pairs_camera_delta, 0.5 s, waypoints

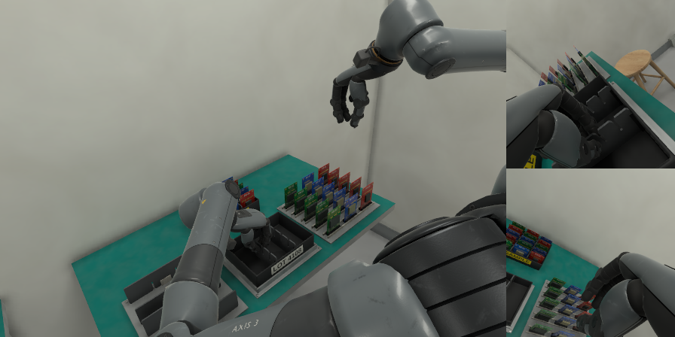R 207 -109 683, 9 85 51, -42 -44 79, 17, tips 17 30 124, 25 64 125, 6 64 124, -13 40 67. L 17 199 814, 19 80 57, -78 48 -41, 2, tips 16 -37 123, 24 -56 125, 6 -56 124, -14 -43 57. Camera 643, -9 -85 -52

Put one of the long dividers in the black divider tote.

R: position x=-1 y=+1 z=+0 rotation rx=+0.0 ry=+0.1 rz=+0.1 grip=+1 thumb thumb_x=+0 thumb_y=+0 thumb_z=+0 index index_x=+0 index_y=+0 index_z=+0 middle middle_x=+0 middle_y=-1 middle_z=+0 ring ring_x=+0 ring_y=+0 ring_z=-1 | L: position x=-15 y=-27 z=-19 rotation rx=-0.5 ry=-4.1 rz=-2.6 grip=+6 thumb thumb_x=+0 thumb_y=+3 thumb_z=+0 index index_x=+0 index_y=-4 index_z=+0 middle middle_x=+0 middle_y=-4 middle_z=+0 ring ring_x=+0 ring_y=+1 ring_z=+5
